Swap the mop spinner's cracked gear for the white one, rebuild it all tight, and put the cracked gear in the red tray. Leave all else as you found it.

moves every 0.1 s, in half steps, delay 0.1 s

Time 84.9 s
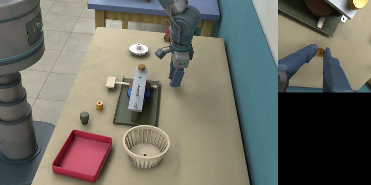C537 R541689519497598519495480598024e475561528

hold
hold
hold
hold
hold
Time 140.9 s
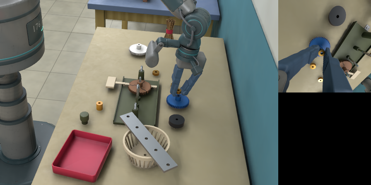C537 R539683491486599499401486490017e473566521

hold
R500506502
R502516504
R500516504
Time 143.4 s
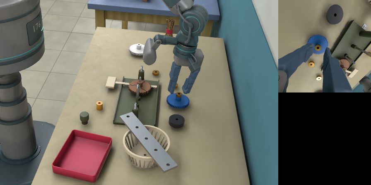C537 R536680493487599498402486488032e472560522

R411460536502486498500
R408478537502486500500
R406494537502484500500
R421518533502486500500
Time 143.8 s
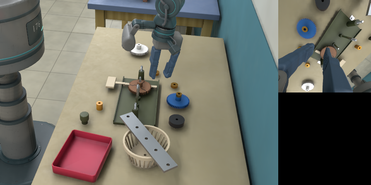C537 R519671499489599497403489478032e464537525

R446546522500492500500
R473562511
R491560505500498502500
R500542502
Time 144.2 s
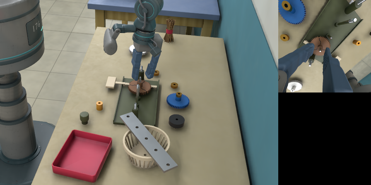C537 R507679504490599497405490471032e464536525

R504522504
R504508504
hold
hold
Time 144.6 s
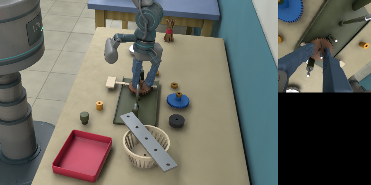C537 R508686504489599497405489471032e466541525

R498498502500500498468
hold
hold
hold
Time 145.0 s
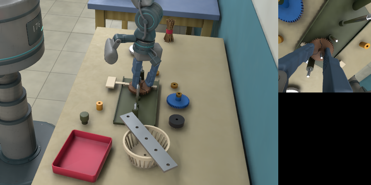C537 R508686504490599497405490471032e466541525

hold
hold
hold
hold
R498476502
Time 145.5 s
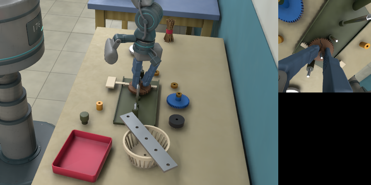C537 R508686504490599497405490471017e466541525

R498454502
R498428500
R498410500
R498394500
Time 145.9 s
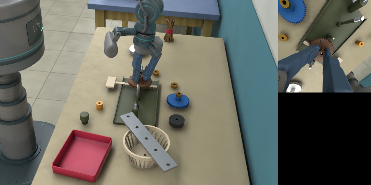C537 R508680504490599497405490471017e463535526

R493394493
R475426459500502502500
R457466420500504502500
R448496397500506500500
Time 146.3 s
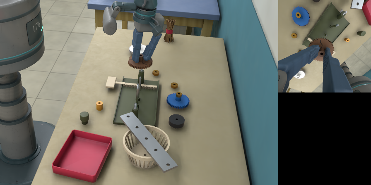C537 R506658501490599497405490471017e454522527

R448506395500506500500
R448512399
R448516399498504500500
R448520399498506500500
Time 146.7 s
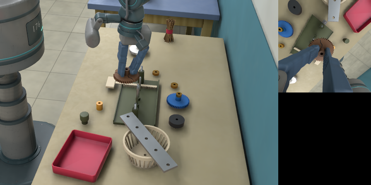C537 R495659479490599499404490475017e449523514

R446522399498506500500
R449522401498504500500
R449524403498504500500
R449528403498504500500
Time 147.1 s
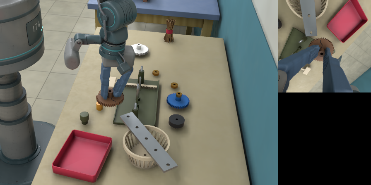C537 R484664457490599499403490478017e443529501

R451530403498506500500
R451534405
R454538413498504498500
R467538437
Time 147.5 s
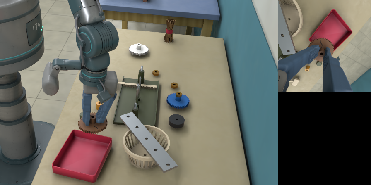C537 R474672436489599499402489482017e438539488

R480530464498502500500
R492516487
hold
hold
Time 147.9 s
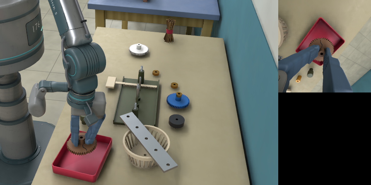C537 R469679426490599499402490483017e435547482

hold
R500510500498500500500
R502524500
R502538502
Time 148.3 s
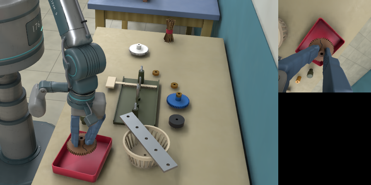C537 R469679426490599498402489483017e436548482

R500538502
R498528502
R498512502500500500515
R498502502
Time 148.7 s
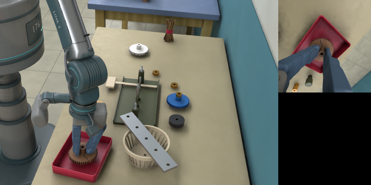C537 R470688426489599498402489483017e437554480

hold
hold
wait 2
R494494503
R492486503
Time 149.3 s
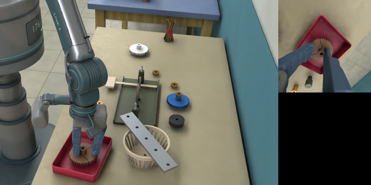C537 R470688426489599498402489483032e437555480

R495464507
R502446520
R512450557498502500500
R520468592
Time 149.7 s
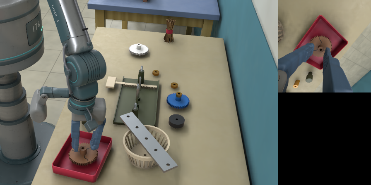C537 R469682427489599498402489483032e436549482

R526482610500502500500
R526488610502504500500
R526492610
R526492610502502500500
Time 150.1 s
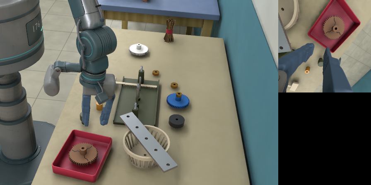C537 R474678448489599498402489486032e441537492

R527492612502504500500
R527492612
R527494612500502500500
R527494612500502500500
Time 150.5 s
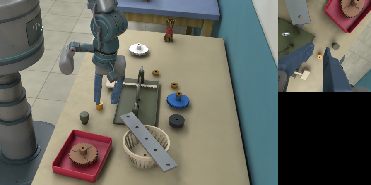C537 R480676472489599498401489488032e448531504

R527496612502504498500
R524496610
R524496610502502500500
R527496612502504500500
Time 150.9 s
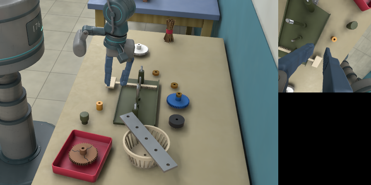C537 R486676495490599498401489490032e454527517

R527496612
R526498610502502500500
R527498612502502500500
R527500612502504500500
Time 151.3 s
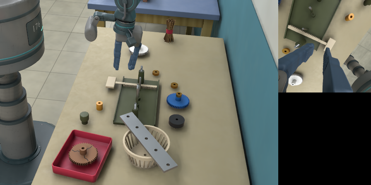C537 R491676515489599498401489492032e459525532

R527500612
R526500610502502500500
R526502610502502500500
R526504610502504500500
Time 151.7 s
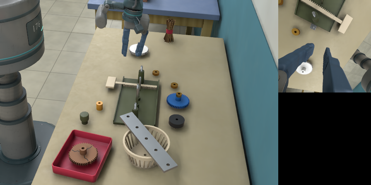C537 R498676542489599498401489494032e463526548

R526506610
R526506602502502498500
R519510578
R512512549502502500500
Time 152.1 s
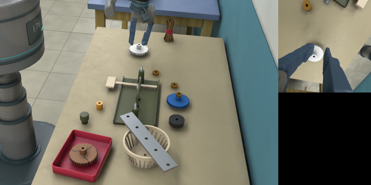C537 R503677562489599499401489496032e466529563

R504506522
hold
R498498500
hold
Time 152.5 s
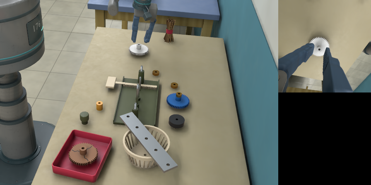C537 R505679572489599499401489497032e467531567

hold
hold
R500496496
R499498494
R498498496
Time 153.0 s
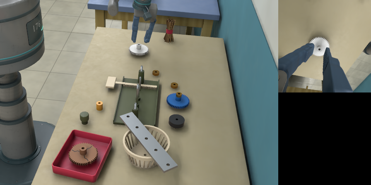C537 R505680572489599499401489497032e467531567

hold
hold
hold
R498508504
R497522510
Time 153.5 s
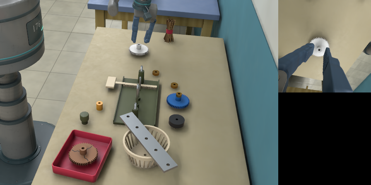C537 R505680571489599499401489497032e467531567

R499534510
R501536506
R502528502
R502516500
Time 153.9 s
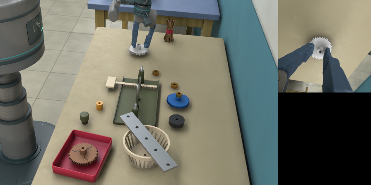C537 R505687573489599499401489497032e470536568

R502504498
hold
hold
R498498500500500498468
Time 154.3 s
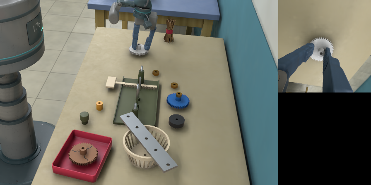C537 R506689573489599499401489497032e471539568

hold
hold
hold
hold
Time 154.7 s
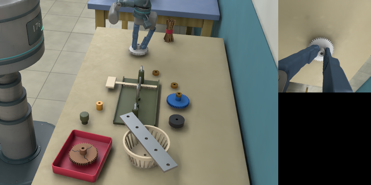C537 R506689573490599499401490497018e471538569

hold
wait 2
R499482490
R500464478
R501446452
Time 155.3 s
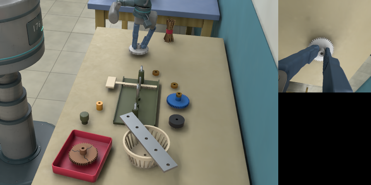C537 R506687572490599499401490497018e471538568

R498440426
R500442407
R501448399
R500456397
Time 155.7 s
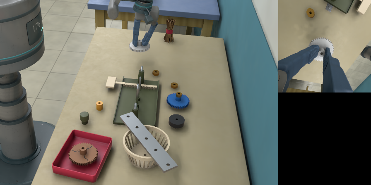C537 R506676559490600500401490497018e466529558

R500460395
R500464395
R500468393
R502472393
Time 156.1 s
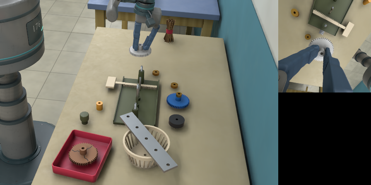C537 R507667534490599500401490497018e462524545

R502478393
R500492395
R499506401
R499520436
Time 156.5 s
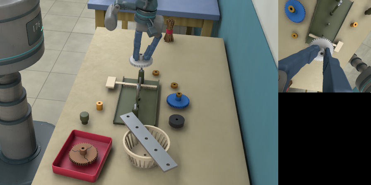C537 R507665511490599500401490497018e459524532

R499530474
R500520496498500500500
R498506502
hold
